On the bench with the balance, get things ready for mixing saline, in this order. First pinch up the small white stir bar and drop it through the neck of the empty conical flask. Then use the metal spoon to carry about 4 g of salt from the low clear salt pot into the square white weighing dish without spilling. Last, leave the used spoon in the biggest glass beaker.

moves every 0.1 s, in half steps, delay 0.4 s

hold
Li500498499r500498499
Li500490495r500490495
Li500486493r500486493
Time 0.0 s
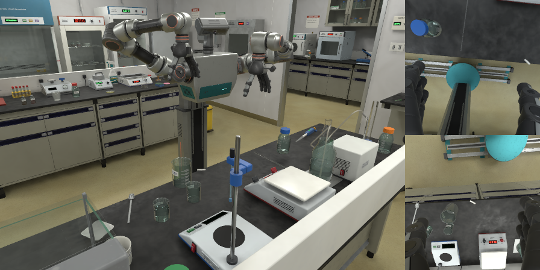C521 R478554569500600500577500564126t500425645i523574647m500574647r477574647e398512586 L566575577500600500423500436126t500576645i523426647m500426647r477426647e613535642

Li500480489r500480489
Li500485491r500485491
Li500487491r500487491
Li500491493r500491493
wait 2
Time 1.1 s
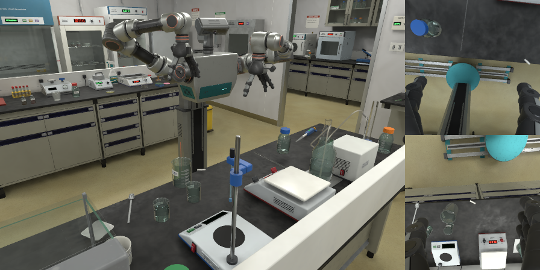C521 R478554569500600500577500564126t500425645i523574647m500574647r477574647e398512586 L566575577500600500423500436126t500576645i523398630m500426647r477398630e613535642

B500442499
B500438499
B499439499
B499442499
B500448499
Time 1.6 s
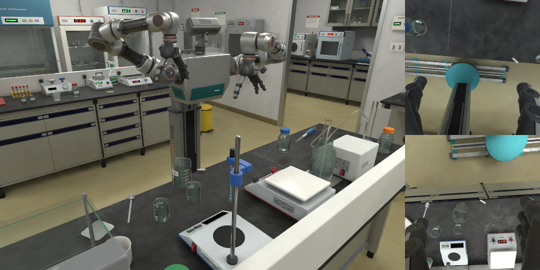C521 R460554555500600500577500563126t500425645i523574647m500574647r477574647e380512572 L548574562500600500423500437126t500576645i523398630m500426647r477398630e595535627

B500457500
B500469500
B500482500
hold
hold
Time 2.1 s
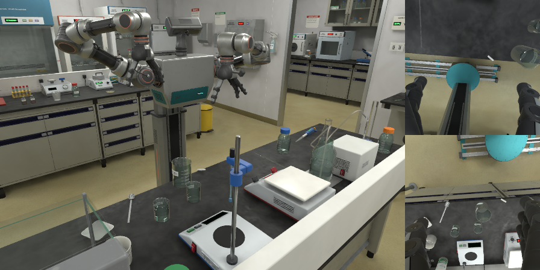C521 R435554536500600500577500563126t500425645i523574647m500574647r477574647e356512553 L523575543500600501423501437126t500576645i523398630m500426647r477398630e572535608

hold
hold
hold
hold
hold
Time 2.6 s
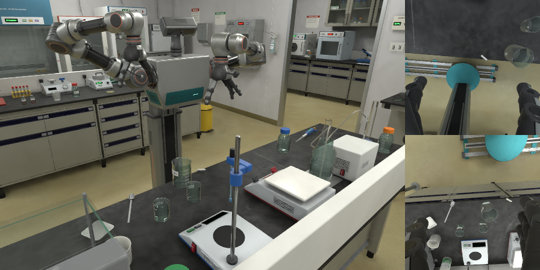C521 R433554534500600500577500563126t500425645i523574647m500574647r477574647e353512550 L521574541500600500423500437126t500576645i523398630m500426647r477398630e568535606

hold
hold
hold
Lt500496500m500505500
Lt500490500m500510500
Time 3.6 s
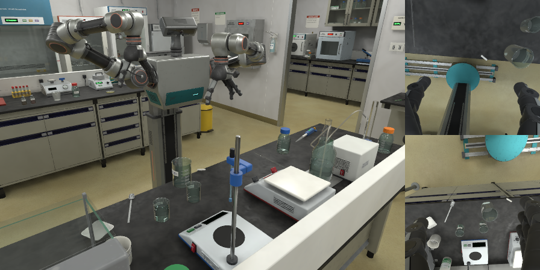C521 R433554533500600500577500563126t500425645i523574647m500574647r477574647e353512550 L520575540500600500423500437114t500567646i523398630m500436647r477398630e568535605

Lt500493499m500511499
Lt500493499m500512493
Lt500492499m500513488
Lt500491500m500513486
Lt500491497m500511490
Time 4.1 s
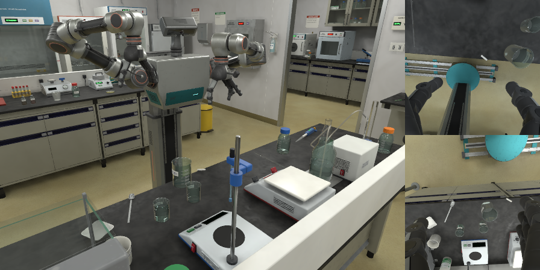C521 R433554533500600500577500563126t500425645i523574647m500574647r477574647e353512550 L520575540500600500423500437087t500557645i523398630m500452646r477398630e568535605

Lt500490494m500510495
Lt500491491m500509499
Lt500490488m500505500
Lt500489489m500505500
Lt500490493
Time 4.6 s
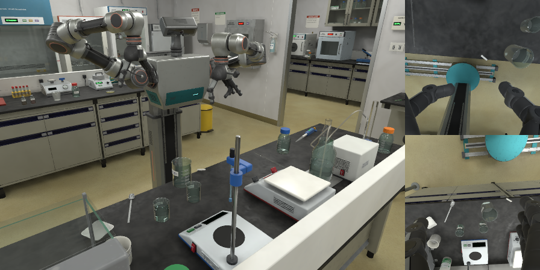C521 R433554533500600500577500563126t500425645i523574647m500574647r477574647e353512550 L520575540500600500423500437055t500544643i523398630m500472631r477398630e568535605

Lt500492497m500502500
Lt500494500
Lt500494500
L498504499500498500500m500503499
L496514500500494500500t500499500m500500499
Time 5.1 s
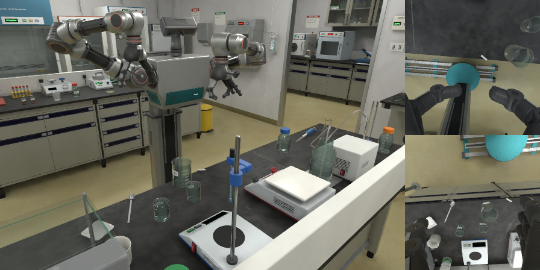C521 R433554533500600500577500563126t500425645i523574647m500574647r477574647e353512550 L520575540500600500423500437032t500529629i523398630m500479631r477398630e568535605

L488532501500488500500m500501499
L479558501501480503500t500498500m500499500
L470580501501472503500t500498500m500499501
L466596500501464503500
L462604500503460504500
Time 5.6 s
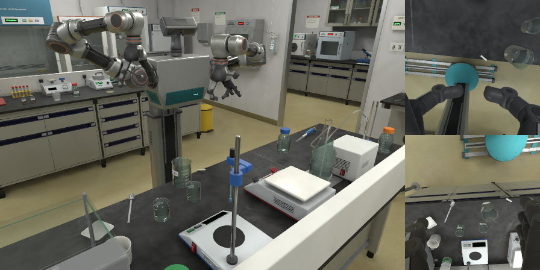C521 R433554533500600500577500563126t500425645i523574647m500574647r477574647e353512550 L519578540500600500426500433026t500524629i523398630m500480630r477398630e568536605

L462608500503460504500
L462608500501462503500
L462608500501462503500
L466608500501466503500
L475610501501476503500
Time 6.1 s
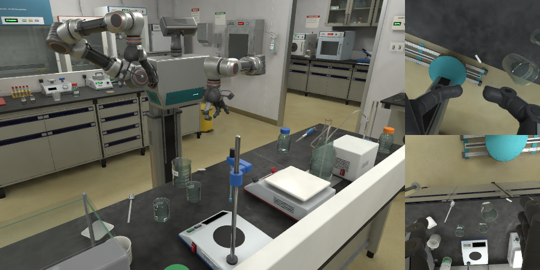C521 R433554533500600500577500563126t500425645i523574647m500574647r477574647e353512550 L510604540497600502451500413025t500523629i523398630m500480631r477398630e567550601

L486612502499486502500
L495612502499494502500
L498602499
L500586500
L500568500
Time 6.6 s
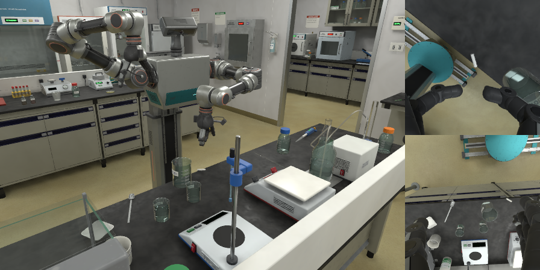C521 R433554533500600500577500563126t500425645i523574647m500574647r477574647e353512550 L502634541495600502476500403025t500522629i523398630m500480631r477398630e563567598

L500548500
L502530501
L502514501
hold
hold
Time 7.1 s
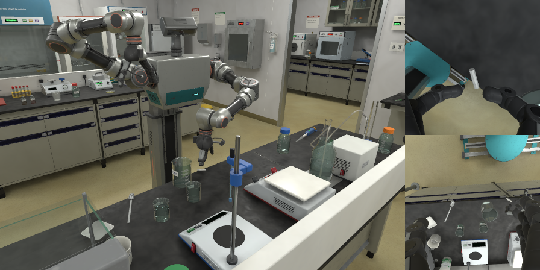C521 R433554533500600500577500563126t500425645i523574647m500574647r477574647e353512550 L502656541494600502477500403025t500522629i523398630m500480631r477398630e561579598

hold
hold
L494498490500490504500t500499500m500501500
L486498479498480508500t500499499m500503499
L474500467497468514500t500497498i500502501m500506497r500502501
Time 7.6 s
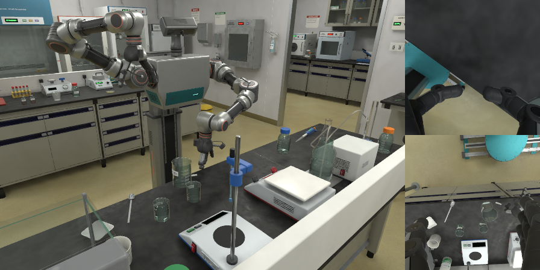C521 R433554533500600500577500563126t500425645i523574647m500574647r477574647e353512550 L502658541494600501477500403025t500522629i523398630m500480631r477398630e561580598

L466500458499456520500t500499499i500499499m500501499r500499499
L464498452497450523500t500499501i500498498m500499501r500498498
L466498453495452522500t500500501i500497497r500497497
L472502463495462518500i500496496r500496496
L481504477498476512500
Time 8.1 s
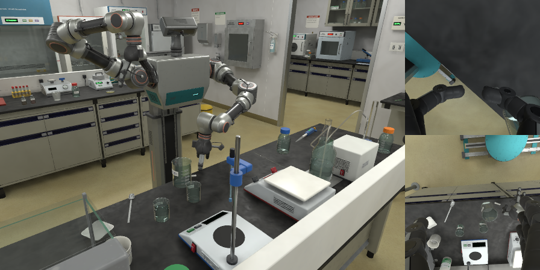C521 R433554533500600500577500563126t500425645i523574647m500574647r477574647e353512550 L496658534484599498500498400020t500521628i523401632m500483629r477401632e557583598

L491502486499488506500i500497498r500497498
hold
Li500497497r500497497
Li500498498r500498498
Li500499499r500499499
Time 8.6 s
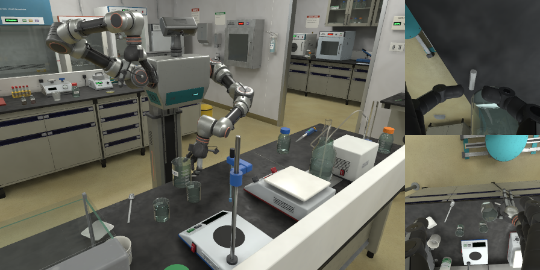C521 R433554533500600500577500563126t500425645i523574647m500574647r477574647e353512550 L490658525473596490530498405022t500521629i523400632m500481631r477400632e554588597

L501504503
L500508504
L500512504
L501512503
L501510503
L501510503
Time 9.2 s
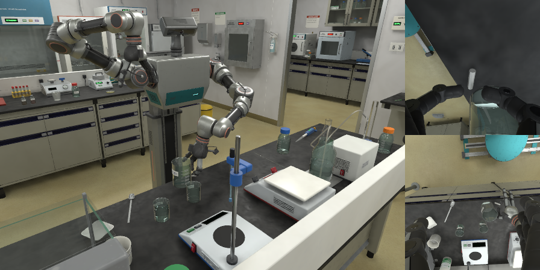C521 R433554533500600500577500563126t500425645i523574647m500574647r477574647e353512550 L490658525473596489530498405022t500521629i523397629m500481631r477397629e554588597

L500512500
L500512500
L500512500
L500512500
L500512500
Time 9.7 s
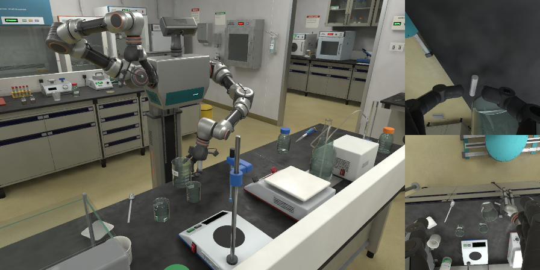C521 R433554533500600500577500563126t500425645i523574647m500574647r477574647e353512550 L490661526473596489530498405022t500521629i523397629m500481631r477397629e554589598

L500510500
L500500500m500499501
hold
hold
Lm500499501
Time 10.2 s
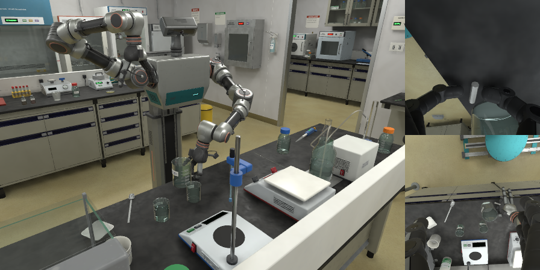C521 R433554533500600500577500563126t500425645i523574647m500574647r477574647e353512550 L490664526473596489530498405021t500521628i523397629m500482630r477397629e553591598

hold
hold
Lt500499500m500500501
Lt500495500m500504501
hold
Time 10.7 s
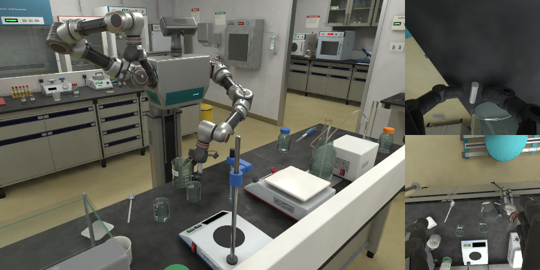C521 R433554533500600500577500563126t500425645i523574647m500574647r477574647e353512550 L490664526473596489530498405022t500521629i523397629m500481630r477397629e553591598

Lm500505500
Lt500496500m500505500
Lm500505500
Lt500497500m500505500
Lt500497500m500505500
Lt500501500m500501500
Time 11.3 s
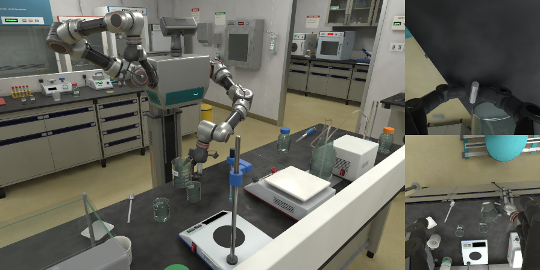C521 R433554533500600500577500563126t500425645i523574647m500574647r477574647e353512550 L490664526473596489530498405012t500516629i523397629m500487630r477397629e553591598

Lt500500499i500502501m500502498r500502501
Lt500498498i500506505m500504497r500506505
Li500506505r500506505
Lt500498499i500506505m500503499r500506505
Li500506505m500502500r500506505
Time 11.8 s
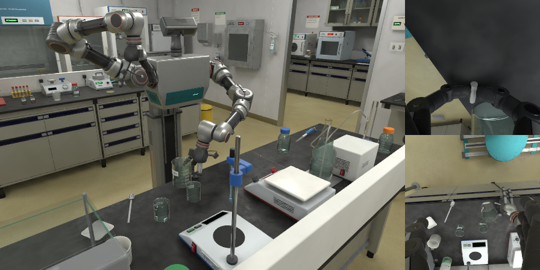C521 R433554533500600500577500563126t500425645i523574647m500574647r477574647e353512550 L490664526473596489530498405006t500514629i523398630m500490631r477398630e553591598

Li500507505r500506505
Li500505503m500502499r500505503
L500492500i500502501r500501500
L500480500
L509464505m500503499r500499500
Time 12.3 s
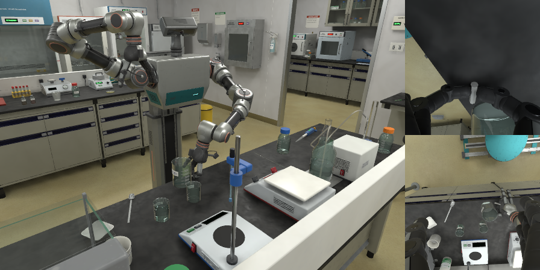C521 R433554533500600500577500563126t500425645i523574647m500574647r477574647e353512550 L490664526473596489530498405005t500514628i523407637m500491630r477407637e553591598

L520450510501500498500
L545450521503498495500
L575460534505498491500r500498498
L596468545506498488500
L605472550506498488500
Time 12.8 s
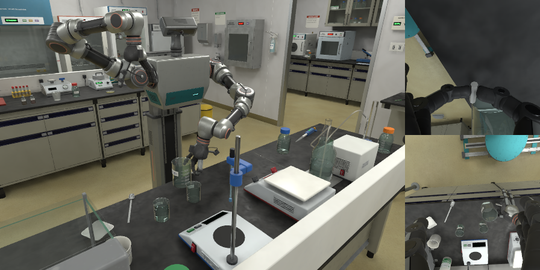C521 R433554533500600500577500563126t500425645i523574647m500574647r477574647e353512550 L491658527473596489530498405005t500514628i523409638m500491630r477407637e555589598

L607474551506498488500t500497499i500501501m500504498r500496497
L608476551509498487500i500502501r500496497
L608476551509498487500i500504502m500505497r500497498
L608476551509498487500t500497499i500505503r500499499
L608474551509498487500i500504503
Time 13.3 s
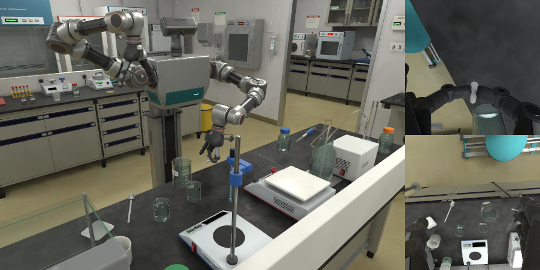C521 R433554533500600500577500563126t500425645i523574647m500574647r477574647e353512550 L517647539483598493532498405005t500514628i523409638m500491630r477409639e576577608

L608474551507498486500i500504502
L607476551507498486500i500503502r500503502
L608476549509496487500r500505503
L608476549509496487500
L607474551507498486500
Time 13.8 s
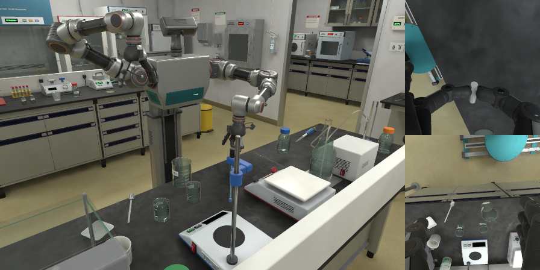C521 R433554533500600500577500563126t500425645i523574647m500574647r477574647e353512550 L546640553496600499534500406005t500514629i523415642m500491630r477408638e592569623

L607476551507498486500m500504498r500503502
L607474551507498486500m500505498e527470557
Re500498500 L607474551507496486500i500499499m500504498r500502501e522468554
L607476551507496486500m500505498r500500499
L607476551509498487500r500500499
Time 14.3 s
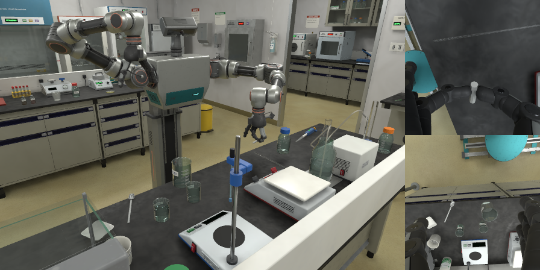C521 R433554533500600500577500563126t500425645i523574647m500574647r477574647e353512550 L576633567508600505537502407005t500514629i523417643m500491630r477413641e602561639

L606472548507498486500r500501500
L605476550507496486500m500505497
L606476552508496484500i500501501r500502501
L603476553511496479500
L600478554514496473500i500502501
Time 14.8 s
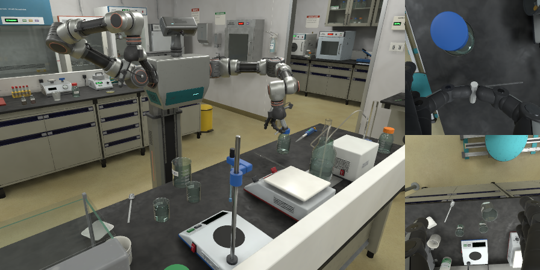C521 R433554533500600500577500563126t500425645i523574647m500574647r477574647e353512550 L605626581520597512539503408005t500514629i523416642m500491631r477415641e608555654

L599480556517494468500e500474518
L600482559517492464500
L599482558517494464500
L598482555518494464500
L599482556518492464500
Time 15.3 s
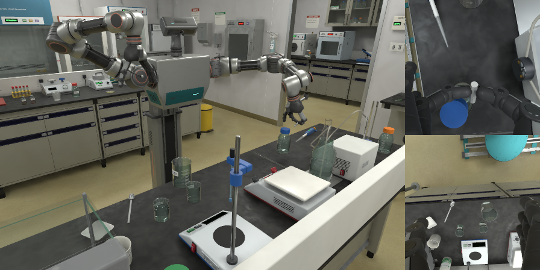C521 R433554533500600500577500563126t500425645i523574647m500574647r477574647e353512550 L634620596538589523544505410004t500514629i523418643m500492630r477417642e609550663

L599482556517494464500
L599484556517494464500
L597486557518494464500
L590496553517494468500
L580512546512496472500
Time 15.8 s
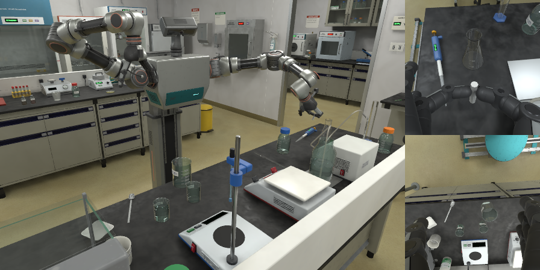C521 R433554533500600500577500563126t500425645i523574647m500574647r477574647e353512550 L662615612562568539551503414004t500514629i523418643m500492630r477417642e609548666

L556524531507498481500
L532528517
L513520505r500501501
Lt500498499i500498499m500503498r500499500
Li500495497r500496498
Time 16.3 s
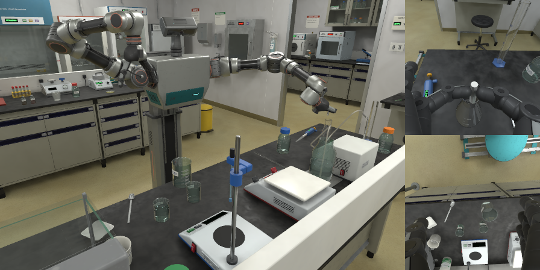C521 R433554533500600500577500563126t500425645i523574647m500574647r477574647e353512550 L684615626574545550556500417004t500514629i523418643m500492630r477417642e610552665

L500500500i500494496r500494497
L500502500i500494497r500495497
L500510500501500498500i500496498r500496498
L499522502
L498530504502500501500
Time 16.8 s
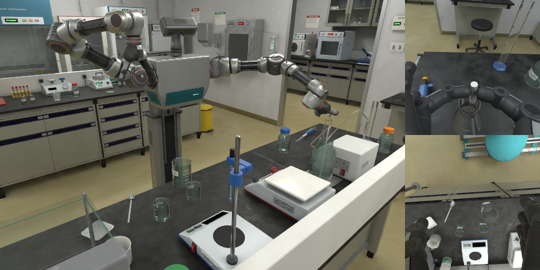C521 R433554533500600500577500563126t500425645i523574647m500574647r477574647e353512550 L686617627575544550556500417005t500514629i523414641m500491630r477414641e610554664

L498532504502500501500
L499522502i500499499r500499499
L500510500
Lt500499500m500501499
Lt500501500i500500501m500499500r500500501
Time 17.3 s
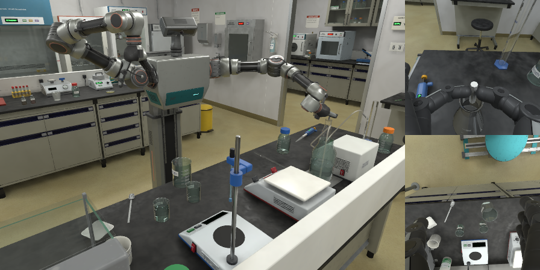C521 R433554533500600500577500563126t500425645i523574647m500574647r477574647e353512550 L686623627575543550556501417005t500514629i523410639m500491630r477410639e610557663

hold
Lt500502500m500499500
Lt500503500i500501500m500498500
Lt500504500i500498498m500496500
Lt500506500i500492494m500492500r500494496
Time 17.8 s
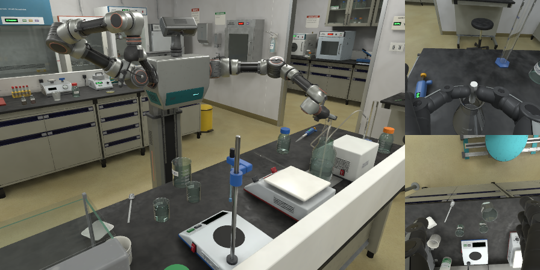C521 R433554533500600500577500563126t500425645i523574647m500574647r477574647e353512550 L686624627575543550556501417007t500514629i523409638m500490631r477409638e610557662

Lt500504500r500493495
Li500492494m500495500r500493494
Li500496497r500494495
Li500496496
Li500495495
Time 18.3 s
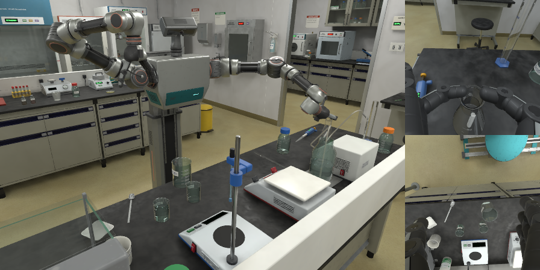C521 R433554533500600500577500563126t500425645i523574647m500574647r477574647e353512550 L686624627575543550556501417019t500520629i523406636m500483631r477406636e610557663

Lr500496497
Lr500496496
hold
Lr500497497
hold
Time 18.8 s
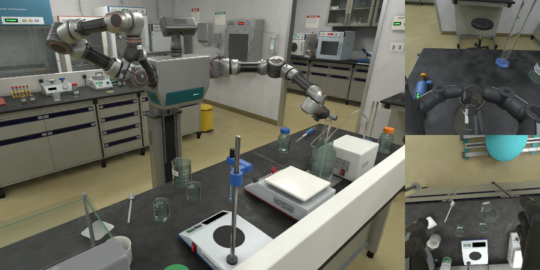C521 R433554533500600500577500563126t500425645i523574647m500574647r477574647e353512550 L686624627575543550556501417022t500521629i523402633m500481631r477401633e610557663

L496492498e498488499
L491478495
L481456488
L470436484499500502500
L453438487495500506500
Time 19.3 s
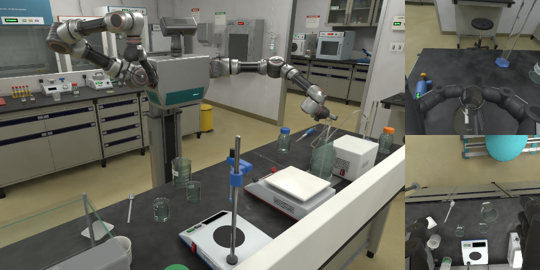C521 R433554533500600500577500563126t500425645i523574647m500574647r477574647e353512550 L685624627575543550556501417022t500521629i523402633m500481631r477398629e610557662

L436458494491500513500
L416478502487498520500
L399492509484498528500
L391498511480500530500
L386500511480500530500
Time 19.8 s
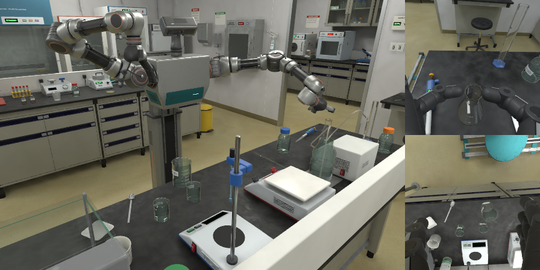C521 R433554533500600500577500563126t500425645i523574647m500574647r477574647e353512550 L675611624573549548555500416022t500521629i523402633m500481631r477398629e610547668

L385500513482498531500
L386500511481498533500e496496552
L393502510482498531500
L405502510484498528500
L429500506487500520500
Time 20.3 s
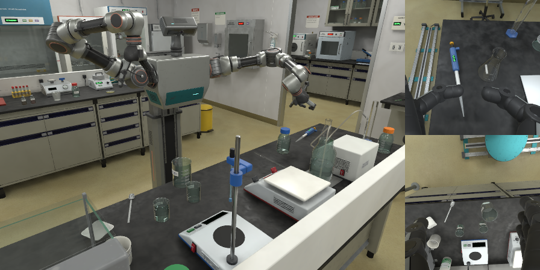C521 R433554533500600500577500563126t500425645i523574647m500574647r477574647e353512550 L645610626557573537555500416022t500521629i523402633m500481631r477397629e610545685

L455500504493500514500
L477502501495498509500
hold
hold
hold
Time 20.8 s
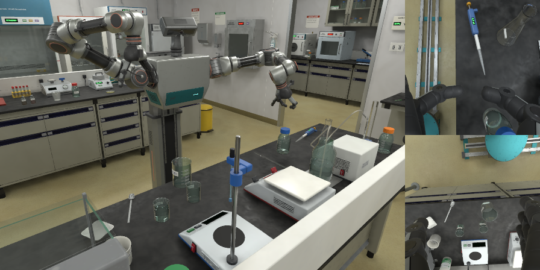C521 R433554533500600500577500563126t500425645i523574647m500574647r477574647e353512550 L623610628541587526555500416022t500521629i523402633m500481631r477397629e609546694

hold
Ri500503499r500503499
Ri500512495r500512495
Ri500518491r500518491
Ri500518490r500518490
Ri500518487r500518487
hold
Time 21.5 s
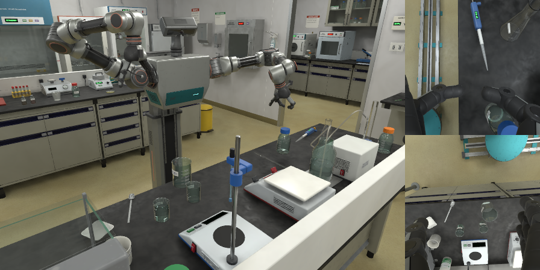C521 R433554533500600500577500563126t500425645i523575646m500574647r477575646e353512550 L622610628539588526555500417022t500521629i523402633m500481631r477397629e609546695

hold
hold
Ri500504496r500504496
B500499504
B500495513
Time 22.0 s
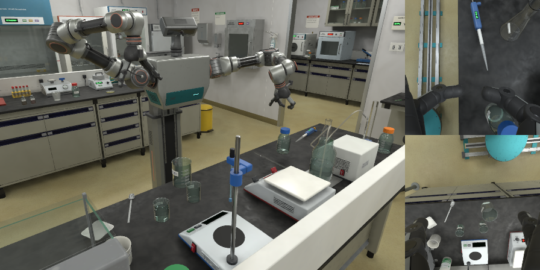C521 R433554533500600500577500563126t500424645i523599632m500574647r477599632e353512550 L622610628539588526555500417022t500521629i523402633m500481631r477397629e609546695

B500491524
B500487536
B499483546
B498479555
L499500502 B497476563
B496474570
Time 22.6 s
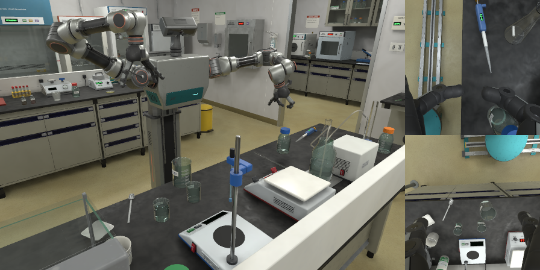C521 R437554531500600500574500567126t500424645i523599632m500574647r477599632e357512542 L621610635537588528560500420022t500521629i523402633m500481631r477397629e603546703

B495473574
B493472577
B490472578
B489472577
B488474574
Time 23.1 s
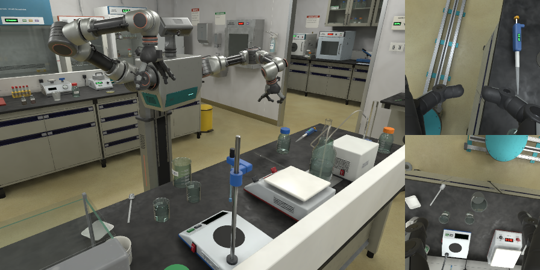C521 R455554522500600500557500582126t500424645i523599632m500574647r477599632e376512513 L610610666530588536576500435022t500521629i523402633m500481631r477397629e575546729

B487477569
B488480563
B488483556
B490487547
B492490537
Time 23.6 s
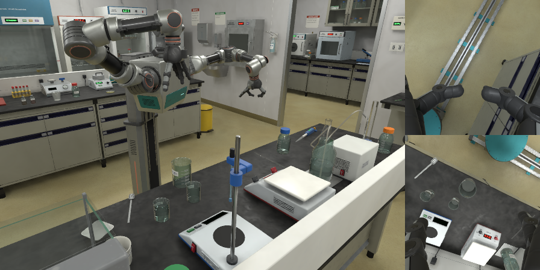C521 R476554520500600500531500595126t500424645i523599632m500574647r477599632e403512489 L584610702519588543592500460022t500521629i523402633m500481631r477397629e533546753

B494493526
B496496514
hold
hold
hold
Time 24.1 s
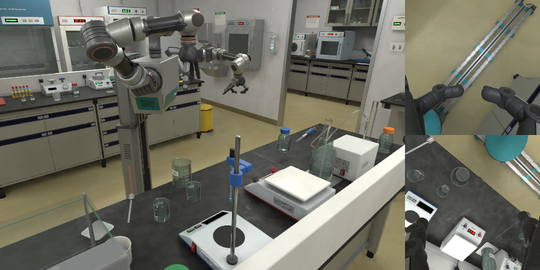C521 R489554524500600500513500599126t500424645i523599632m500574647r477599632e420512481 L561610723511588545597500477022t500521629i523402633m500481631r477397629e505546763

hold
hold
hold
R494508494500494500500t500505500i500503497m500495500r500503497
R486520484500486500500t500510500m500490500
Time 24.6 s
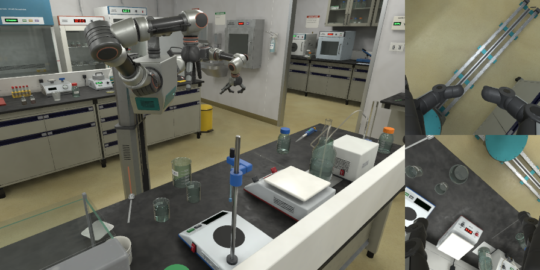C521 R490554524500600500512500599126t500424645i523599632m500574647r477599632e420512481 L559610724510588546598500479022t500521629i523402633m500481631r477397629e504546763

R472536467500476500500t500511500m500489500
R461550454500468500500t500510499m500489499e472592461
R458554451500462500500t500508499m500489499e463590470
R459554453498462501500t500507500m500489500e453574484
R459556453498460501500t500506500m500488500e427542508
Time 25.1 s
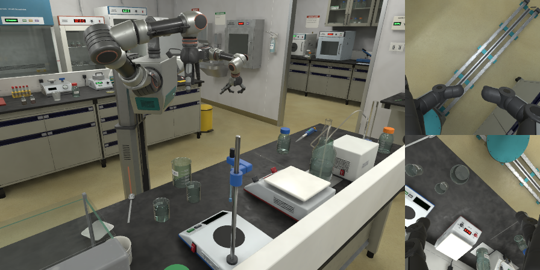C521 R487557522500600500504500600117t500431646i523599632m500566647r477599632e419521476 L559610724510588546598500479022t500521629i523402633m500481631r477397629e504546763

R452562446499456503500t500507500m500487497e395508533
R444568441499454503500t500508500m500488493e388504544
R441572437498452501500t500508500m500487487
R445572436499450498500t500509500m500488487
R447572436500450500500t500509497m500489491
